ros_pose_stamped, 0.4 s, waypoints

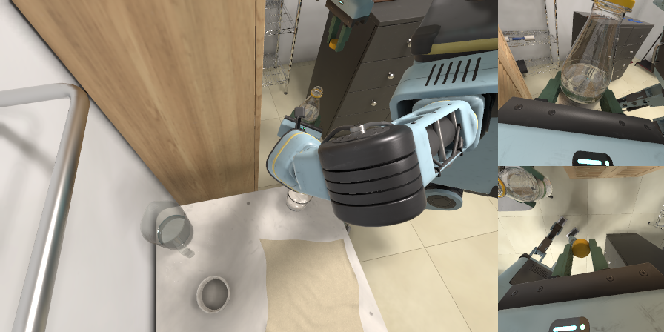R 364 77 360, 0 -1 -100, 84 -55 1, 30. L 346 224 212, 18 -95 -26, -98 -17 -8, 59. Camera 218 721 750, 29 -40 -87, -83 -55 -2
right_pose: {position: {x: 0.3637, y: 0.0766, z: 0.3604}, orientation: {x: 0.879, y: 0.476, z: -0.001, w: 0.003}}
right_gripper: {position: 0.0301}
left_pose: {position: {x: 0.3456, y: 0.2243, z: 0.2124}, orientation: {x: 0.588, y: -0.531, z: 0.487, w: 0.368}}
left_gripper: {position: 0.0595}

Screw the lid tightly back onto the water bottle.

right_pose: {position: {x: 0.3637, y: 0.0764, z: 0.3604}, orientation: {x: 0.879, y: 0.476, z: -0.001, w: 0.003}}
right_gripper: {position: 0.0223}
left_pose: {position: {x: 0.3444, y: 0.1258, z: 0.1959}, orientation: {x: 0.567, y: -0.552, z: 0.445, w: 0.419}}
left_gripper: {position: 0.0560}
